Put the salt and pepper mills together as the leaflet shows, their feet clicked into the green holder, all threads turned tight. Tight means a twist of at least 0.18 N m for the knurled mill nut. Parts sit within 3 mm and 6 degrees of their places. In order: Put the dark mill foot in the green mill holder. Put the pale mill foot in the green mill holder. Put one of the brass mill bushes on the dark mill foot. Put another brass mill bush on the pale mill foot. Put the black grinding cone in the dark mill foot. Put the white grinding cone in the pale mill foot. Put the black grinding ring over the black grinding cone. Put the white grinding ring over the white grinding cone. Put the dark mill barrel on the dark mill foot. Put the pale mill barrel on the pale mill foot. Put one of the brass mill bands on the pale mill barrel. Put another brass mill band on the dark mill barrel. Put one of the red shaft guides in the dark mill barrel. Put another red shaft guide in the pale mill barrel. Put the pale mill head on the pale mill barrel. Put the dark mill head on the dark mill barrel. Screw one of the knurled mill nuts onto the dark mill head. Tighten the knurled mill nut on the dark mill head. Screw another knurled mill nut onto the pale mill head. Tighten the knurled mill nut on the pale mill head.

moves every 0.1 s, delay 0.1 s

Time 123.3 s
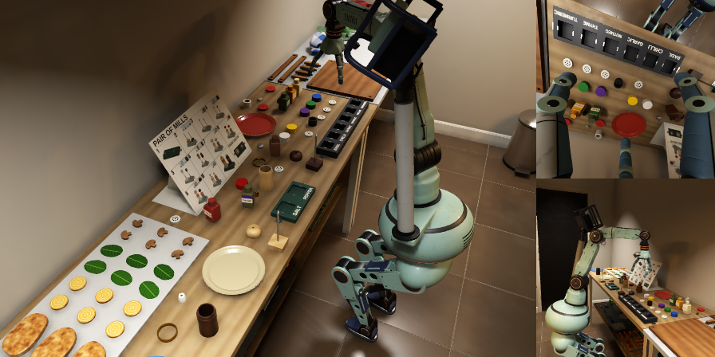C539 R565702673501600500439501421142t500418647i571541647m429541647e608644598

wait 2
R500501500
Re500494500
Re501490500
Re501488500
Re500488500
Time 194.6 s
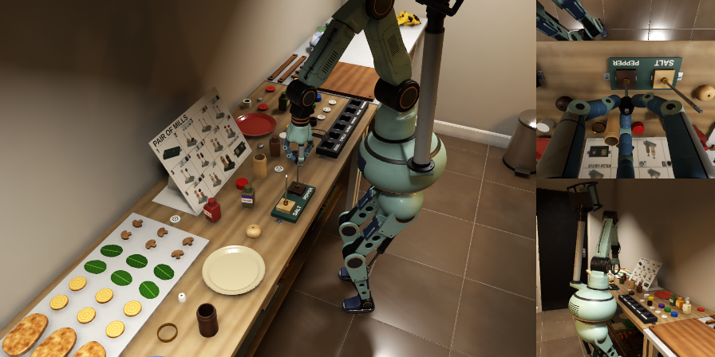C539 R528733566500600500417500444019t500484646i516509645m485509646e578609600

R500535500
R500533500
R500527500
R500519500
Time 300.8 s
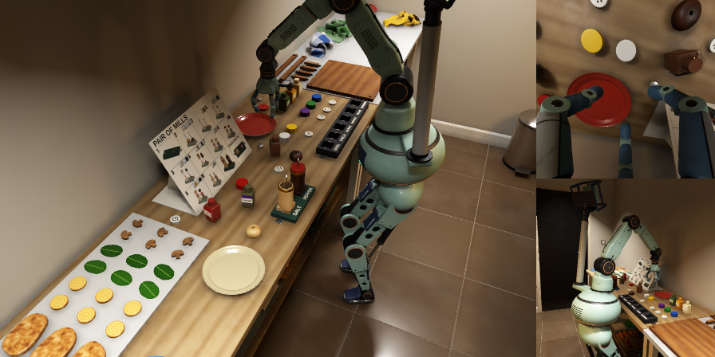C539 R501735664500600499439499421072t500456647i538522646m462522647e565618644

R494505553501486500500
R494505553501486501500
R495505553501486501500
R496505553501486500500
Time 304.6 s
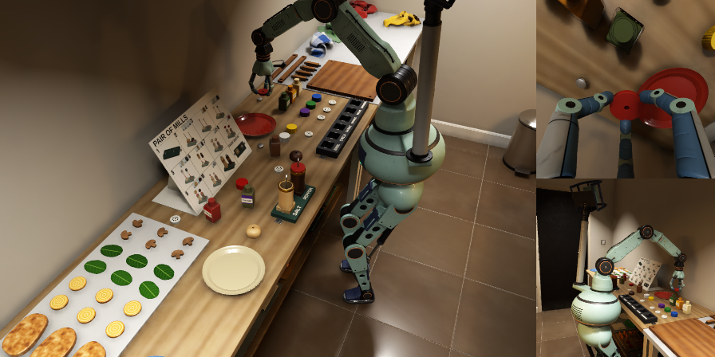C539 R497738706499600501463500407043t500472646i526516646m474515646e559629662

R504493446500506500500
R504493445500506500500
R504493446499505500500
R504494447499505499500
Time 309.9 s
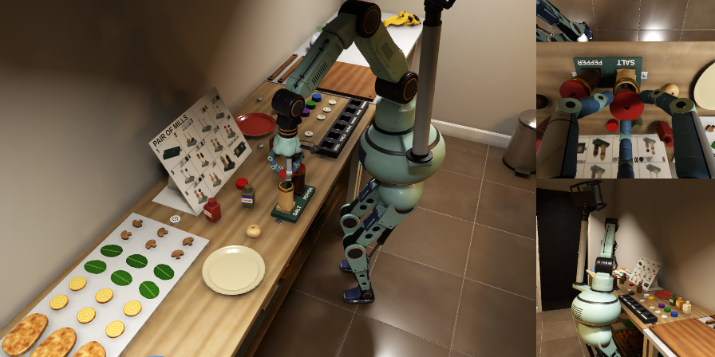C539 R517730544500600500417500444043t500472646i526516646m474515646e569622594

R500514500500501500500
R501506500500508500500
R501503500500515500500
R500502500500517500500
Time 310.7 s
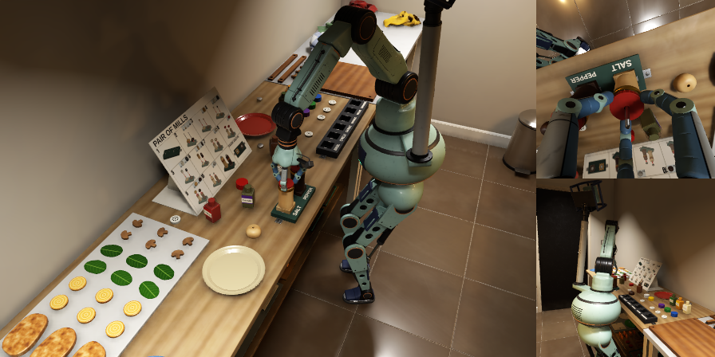C539 R516737544500600500403500477043t500472646i526516646m474515646e568624593

hold
hold
R500500500500500500500t500508497i490495496m510493496
R500499500t500503499i496498499m504498499
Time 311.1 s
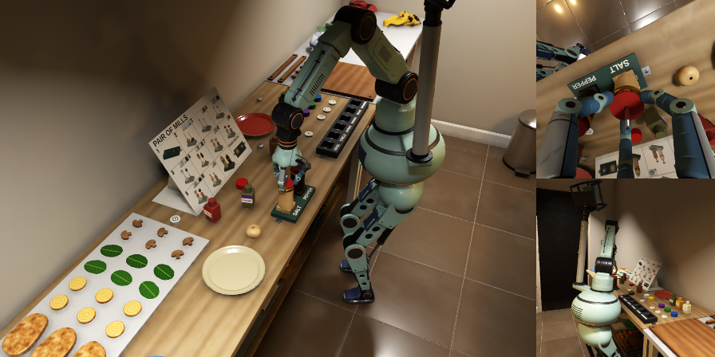C539 R516737544500600500402500482043t500472646i526516646m474515646e568624593

R500498500t500499500i501500500m499501500
R500495500t500497500i503501500m497502500
R499486498500498500500t500495500i504502500m496502500
R497479492500495500500t500483500i514508500m487507500
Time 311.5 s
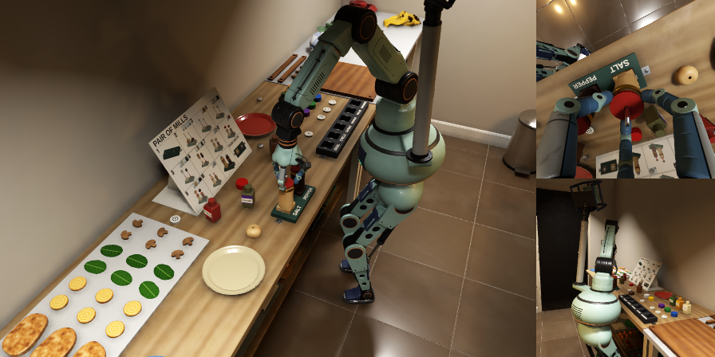C539 R516734543500600500402500481049t500469646i529517646m471517646e568623593

R493487477500493500500t500485500i510506500m490506500
R487502463500492500500t500490500m492504500
R480514460500491500500t500497500i502501500
R473518463500491500500
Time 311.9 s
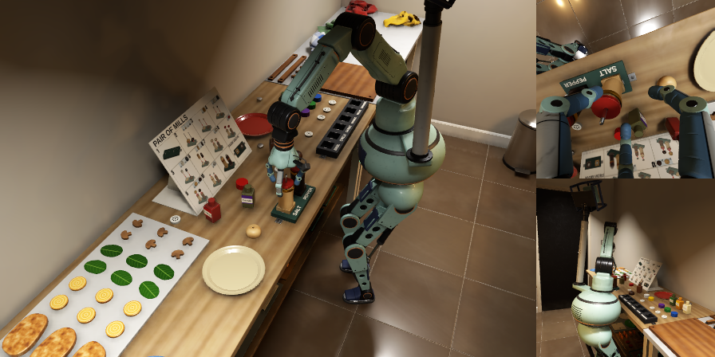C539 R511733530500600500405501470073t500455647i539523646m461522647e565631585

R467519469499491500500
R462520475499491501500
R460523481499491501500
R462526488499491501500
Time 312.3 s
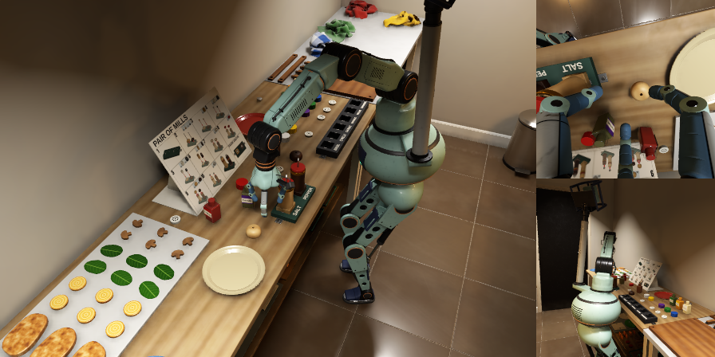C539 R495742518501600500410501457074t500455647i539523646m461522647e554653575

R475526494500493501500
R489524498500495501500
R497514499
R499504500
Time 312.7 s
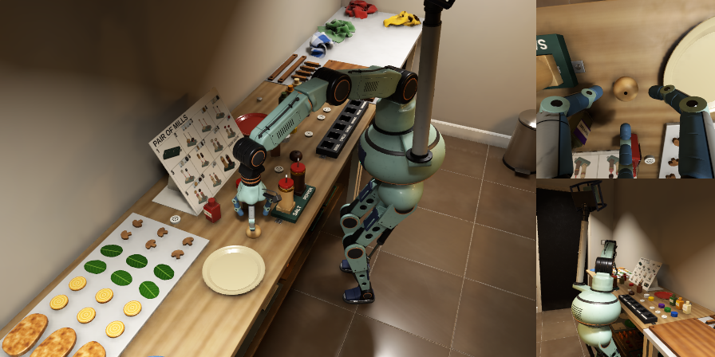C539 R488751516500600500413500450074t500455647i539523646m461522647e550665572

hold
hold
R500510501t500505500i496497500m504498500
R500520501
R500525500t500505500i496497500m504498500
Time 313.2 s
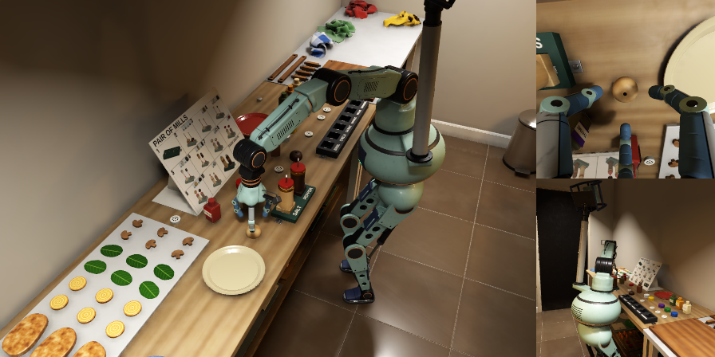C539 R488754517500600500413500450070t500457647i537522646m462522647e550667572

R500525500t500505500i496498500m504498500
R500522500t500505500i496498500m504498500
R500514500t500505500i496498500m504498500
R500507500t500505500i496498500m504498500
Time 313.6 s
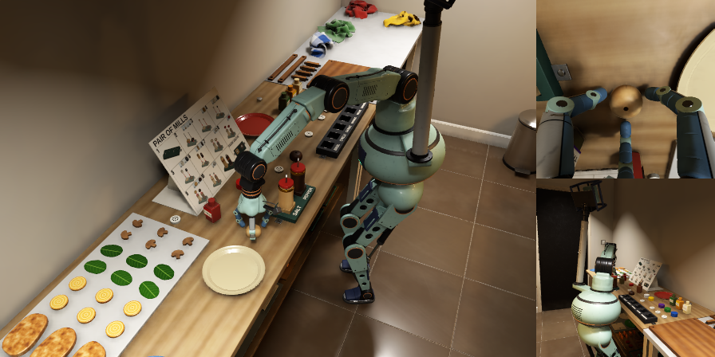C539 R488764517500600500413500450059t500463647i533519647m467519647e549672571

Rt500505500i496498500m504497500
R500500500t500505500i496498500m504497500
Rt500505500i496498500m504497500
Rt500505500i496497500m504498500
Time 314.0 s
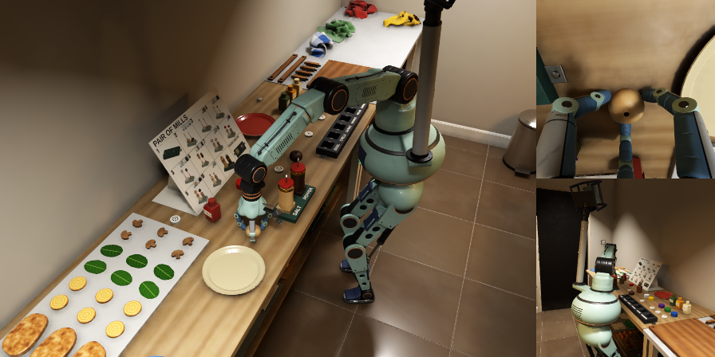C539 R488765517500600500413500450049t500469647i529517647m471516647e549672571

Rt500502499i498499499m502499499
Rt500506497i493495497m508496497
R500498500t500510496i487492495m513492495
R500487500500499500500t500512496i486491495m514492495
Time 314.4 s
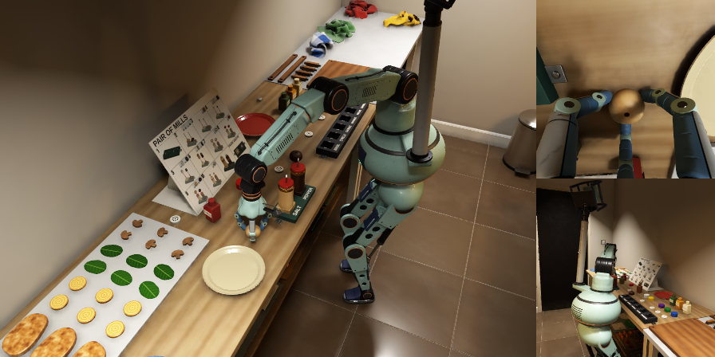C539 R488765517500600500413500450047t500470646i528516646m472516646e549672571

R500474501i486492495
R501462504500499500500
R501455509500499500500m513492495
R503458520500498500500
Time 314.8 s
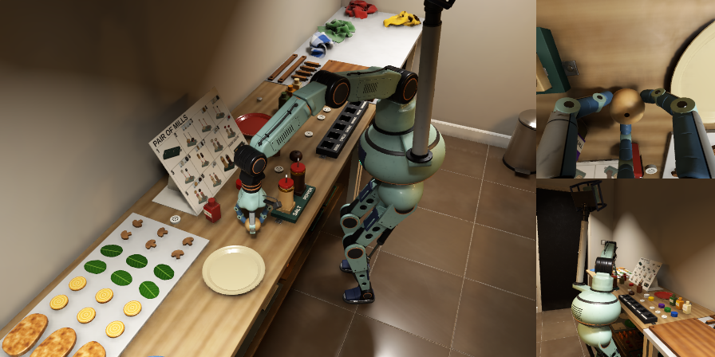C539 R488752518500600500414500449045t500471646i528516646m473516646e551661574

R505464530
R509466535500499499500
R514469536500498499500
R520471533
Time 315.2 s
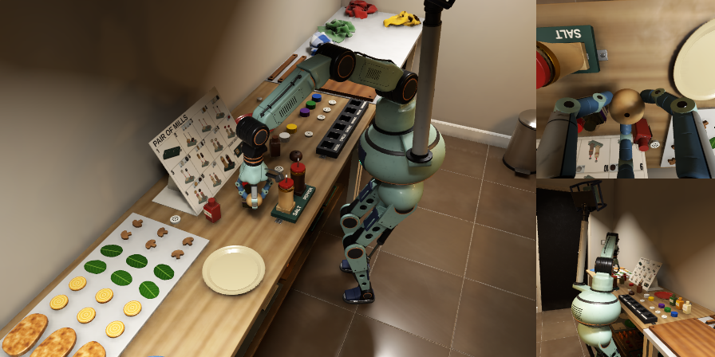C539 R491736531500600499415500447045t500471646i528516646m473516646e555641585

R526471529501499500500
R532470525501499500500
R534473520501498499500
R527486513
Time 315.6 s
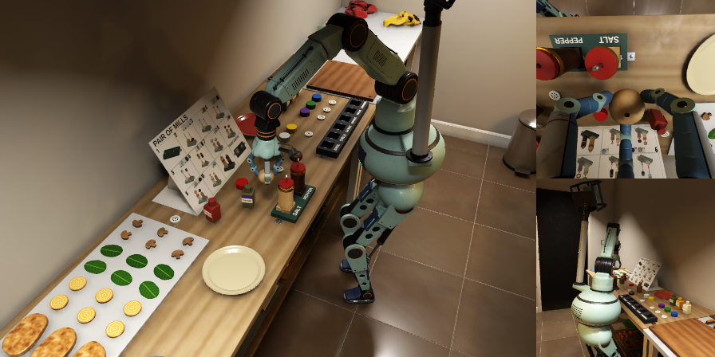C539 R504723543499600499417499445045t500471646i528516646m473516646e566624595

R519498508
R510503503
hold
hold
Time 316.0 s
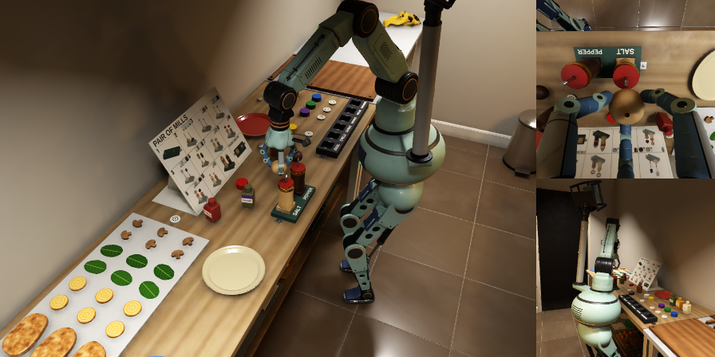C539 R511722547500600500417500444045t500471646i528516646m473516646e570621597

hold
R501500500
R503500499
R504501498
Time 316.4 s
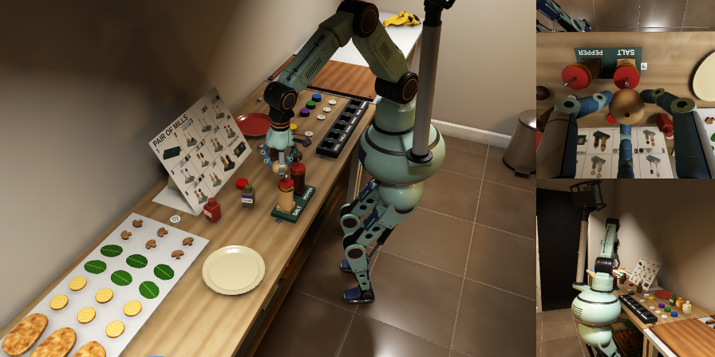C539 R511722546500600500417500444045t500471646i528516646m473516646e570620597

R505501497
R505501497
R505501498
R505501498t500510497i485493495m513491495
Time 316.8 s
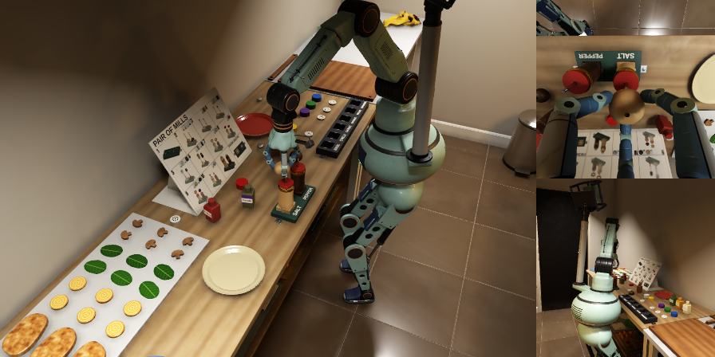C539 R513722545500600500417500444045t500471646i528516646m473516646e571620597

R505501497
R504501497
R504501498
R504501498
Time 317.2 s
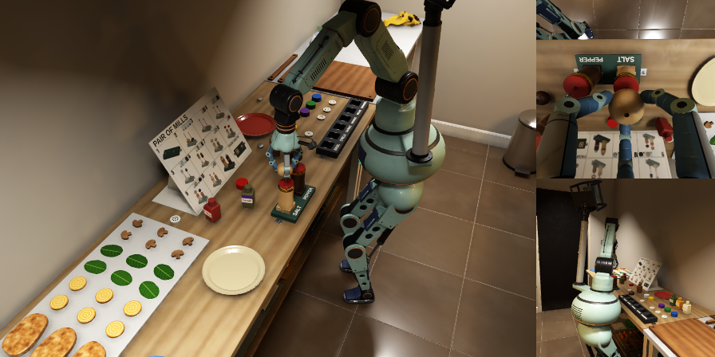C539 R515723544500600500417500444045t500471646i527516646m472515646e571620596

R503502499
R502504499
R501505500
R500505500
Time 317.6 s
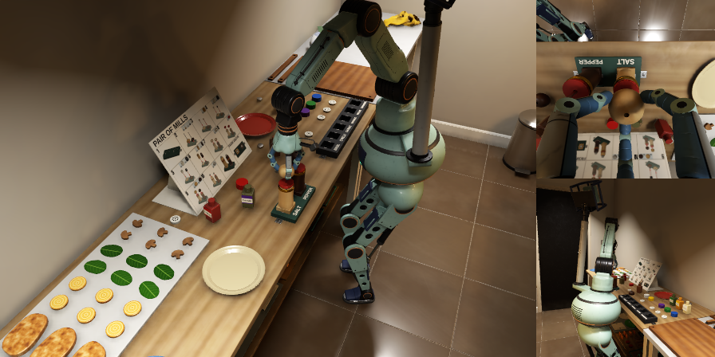C539 R516724544500600500417500444045t500471646i527516646m472515646e571620596

R500505500
R500504500
R500502500i487492495m514493495
hold
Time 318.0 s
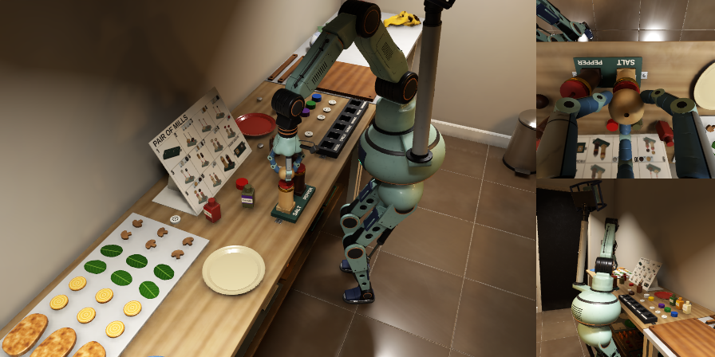C539 R516726544500600500417500444045t500471646i527516646m472515646e571620595

hold
R500510500
R500519500
R500518500
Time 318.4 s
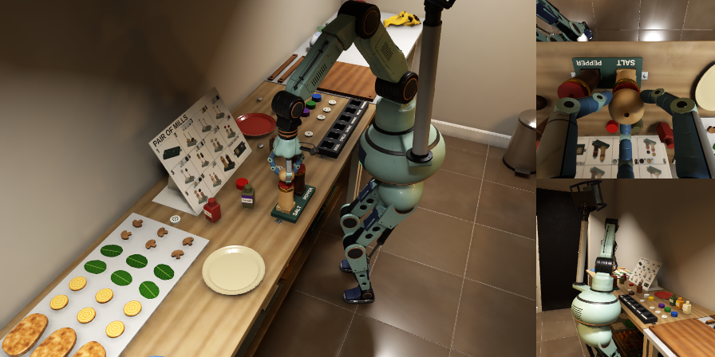C539 R516730544500600500417500444045t500471646i527516646m473516646e570622594

R500512500
R500507500
R500503500
R500501500
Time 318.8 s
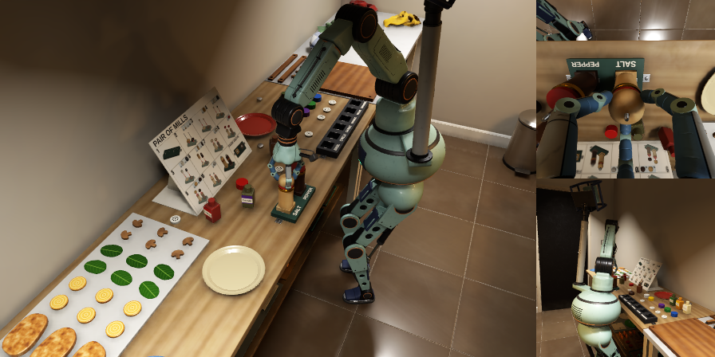C539 R516734544500600500417500444045t500471646i527516646m473516646e568623593

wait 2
R500499500t500508498i490494497m510494497
Rt500503499i496498499m503498499
R500498500t500499500i501501500m499501500
R500495500t500497500i503502500m497502500
R500485500t500495500i504502500m496502500
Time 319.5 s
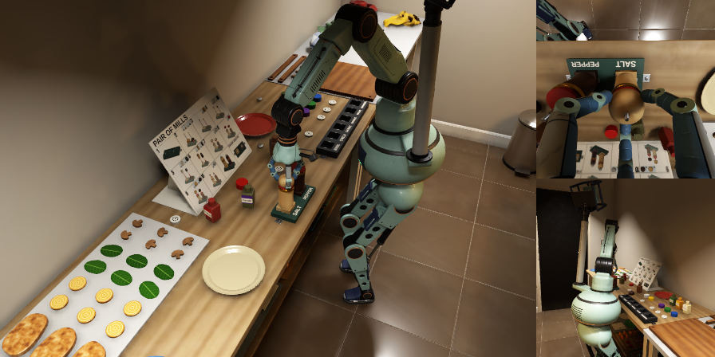C539 R516733544500600500417500444048t500469647i529517646m471516646e569623594

R500474502t500484500i512507500m488507500
R499466512t500487500i509505500m491505500
R497465523t500491500
R496483535
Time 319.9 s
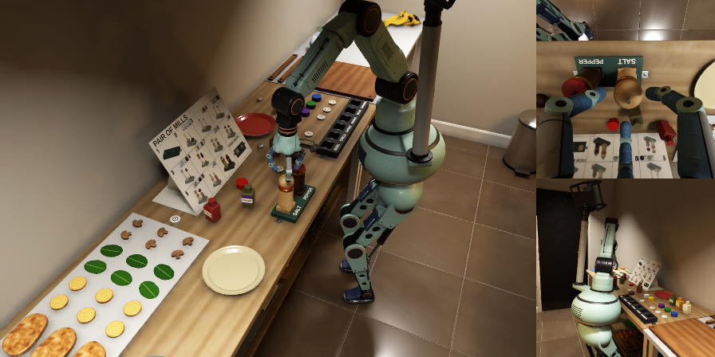C539 R516721547500600500417500444071t500456647i538522647m462522646e573617600

R496504544
R497514547500504500500
R499516547500508500500
R501518548501510500500
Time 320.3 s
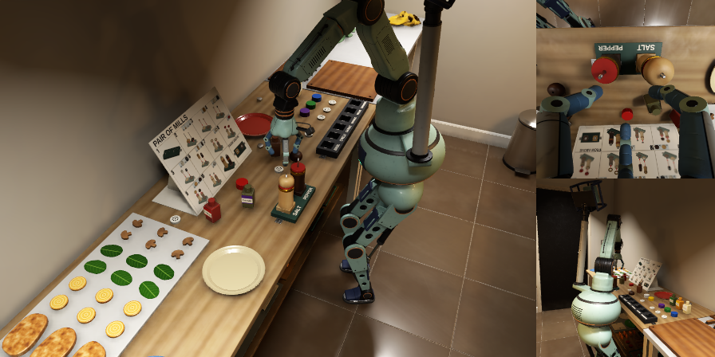C539 R514722566500600499415500447074t500455647i539523646m461522646e575613609

R503518548501510500500
R506517547501510500500
R509517547501511500500
R511518547501511500500
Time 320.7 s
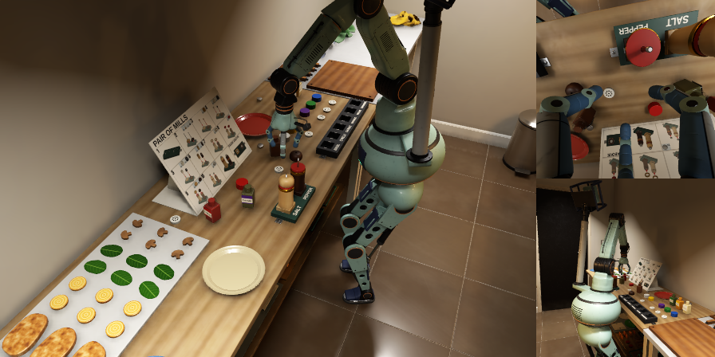C539 R516730587500600500408500461074t500455647i539523646m461522646e576611617

R513518545501511500500
R516517545500511500500
R517517544500511500500
R518522543501511500500
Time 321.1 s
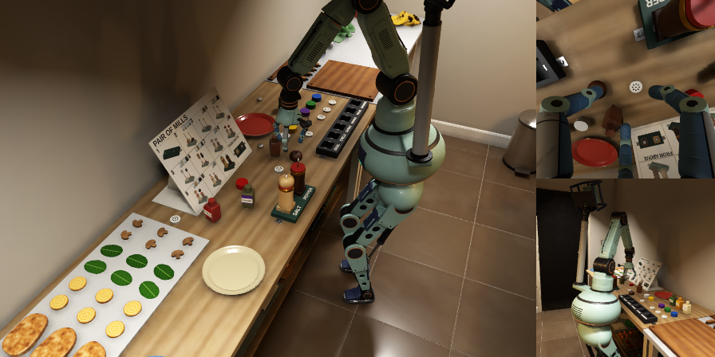C539 R523738607500600499403500477074t500455647i539523646m461522646e577610623

R517525537501510500500
R512525524501508500500
R506523512501506500500
R502514503
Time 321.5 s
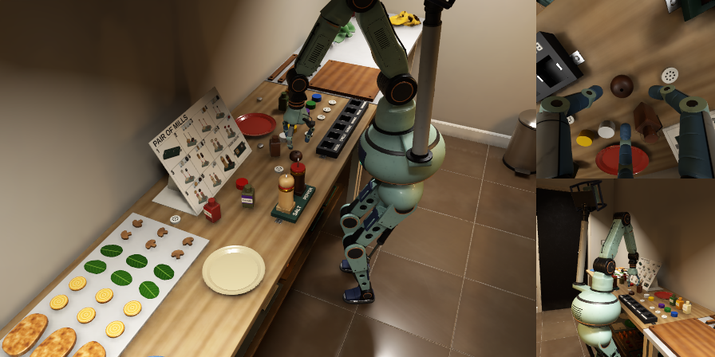C539 R529749621500600499400500491074t500455647i539523646m461522646e572612626

R500504500
R500500500
hold
hold
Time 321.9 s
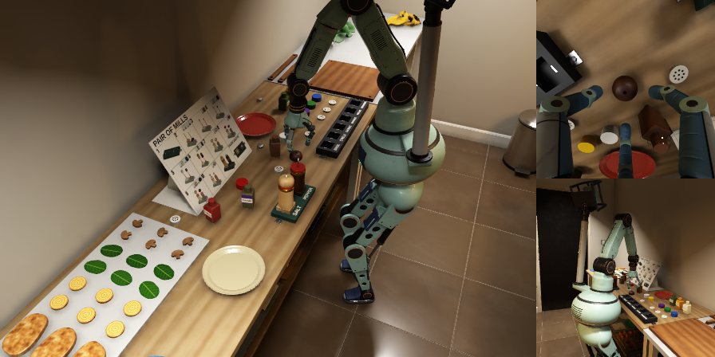C539 R529751621500600500400500492074t500455647i539523646m461522646e571613626

R501510499t500505500i496497500m504498500
R502520499
R501526499t500505500m504498500
R500526500t500505500i496498500m504498500
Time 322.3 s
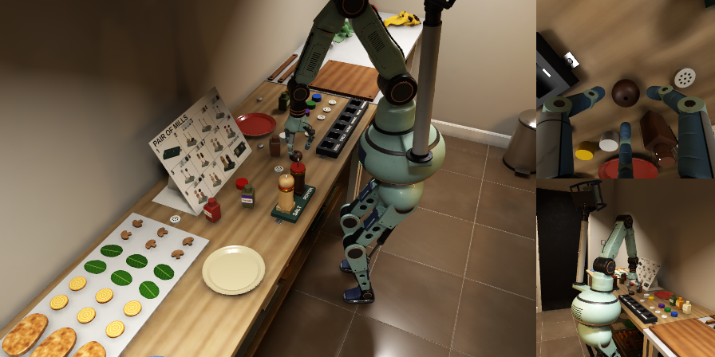C539 R529758621500600500400500492066t500460647i536520646m464520646e565617626

R500522500t500505500i496498500m504498500
R500515500t500505500i496498500m504498500
R501507500t500506500i496498500m504498500
Rt500506500i496498500m504498500
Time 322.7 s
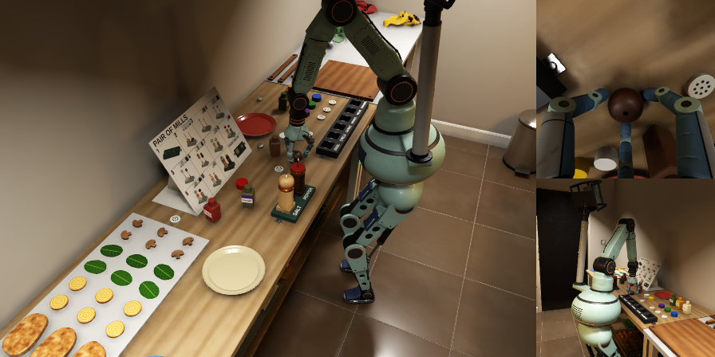C539 R529765621500600500400500492056t500466647i532518647m468518646e559621625

Rt500505500i496498500m504498500
Rt500506500i496498500m504498500
Rt500506500i496498500m504497500
Rt500503499i497498499m503498499
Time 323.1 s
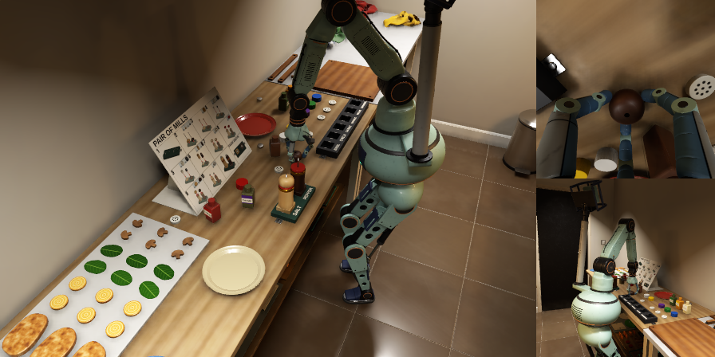C539 R529765621500600500400500492048t500470647i529517647m471517647e559621625

Rt500506497i492495497m508495497
R499499500t500510496i486491495m513492495
R499488500500498500500t500511496i486491495m514492495
R500474499500495500500i486492495
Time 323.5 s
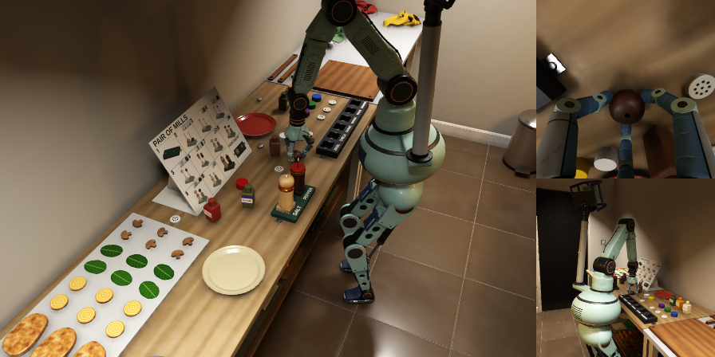C539 R529763621500600500400500491046t500471646i528516646m473516646e561620625

R500462496500493500500
R499455492500491500500
R497456482500490500500
R496461472500491500500
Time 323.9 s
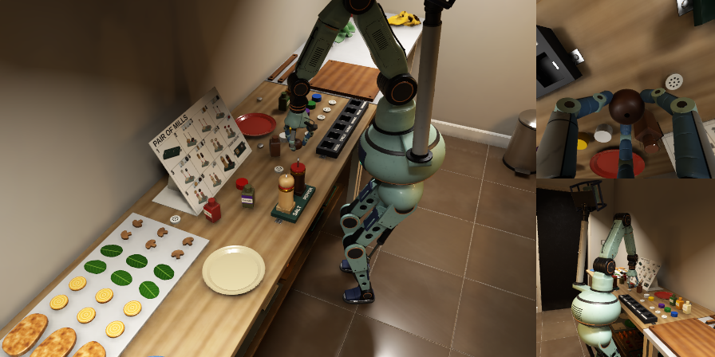C539 R529745617500600500402500478046t500471646i528516646m473516646e576610625

R494468464500491500500
R493474459500490499500
R493477456500490499500
R493479455499491500500
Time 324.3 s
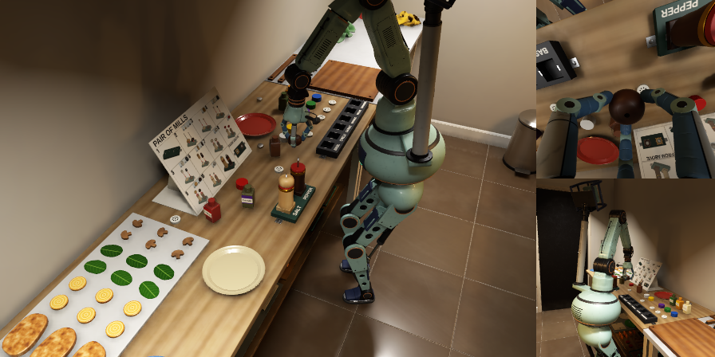C539 R526732599500600501407500464046t500471646i528516646m473516646e582607621

R493480456499491500500
R493480456499490500500
R493480455499490500500
R494482456499491500500
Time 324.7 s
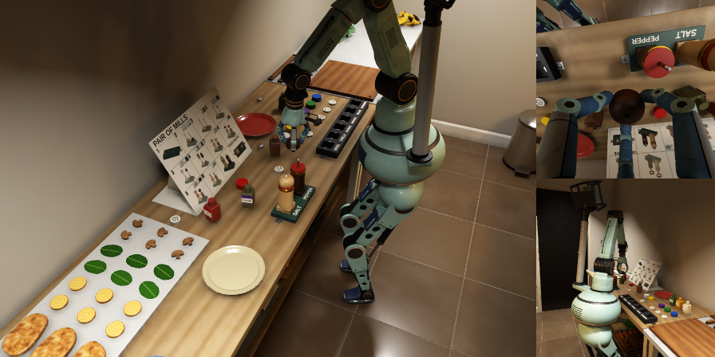C539 R523723580500600500413500451046t500471646i528516646m473516646e582608615

R495492466500493499500
R496501477500495500500
R498503489499497500500
hold
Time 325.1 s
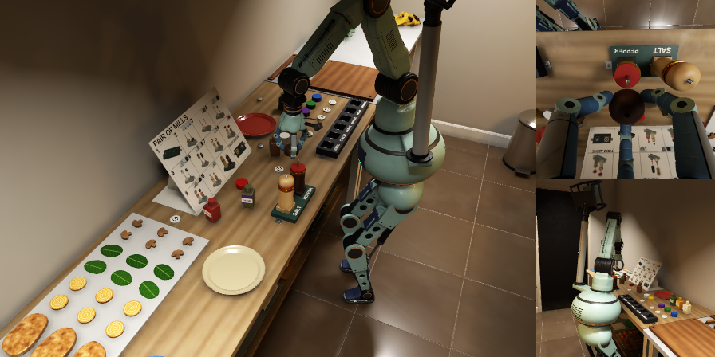C539 R521722569500600501417500444046t500471646i528516646m473516646e580610610

R500500501
hold
hold
hold
R502500499
